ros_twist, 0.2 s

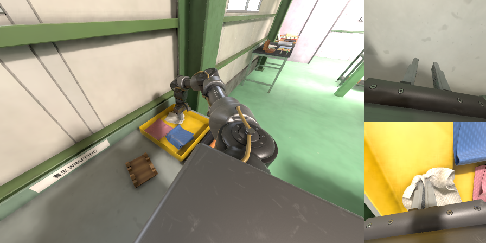R 479 -665 21, 0 1 -100, 9 100 1, 3. L 394 387 182, 1 0 -100, 47 88 0, 31. Base. Head -58 42. Camera 94 -70 623, 39 -63 -67, -85 -53 0

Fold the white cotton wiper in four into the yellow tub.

right_twist: {linear: {x: -0.003, y: -0.003, z: 0.002}, angular: {x: 0.00, y: 0.00, z: 0.00}}
right_gripper: {position: 0.004}
left_twist: {linear: {x: 0.000, y: 0.000, z: 0.000}, angular: {x: 0.00, y: 0.00, z: 0.00}}
left_gripper: {position: 0.031}
cmd_vel: {linear: {x: 0.000, y: 0.000}, angular: {z: 0.00}}
head: {pan: 0.00, tilt: 0.00}
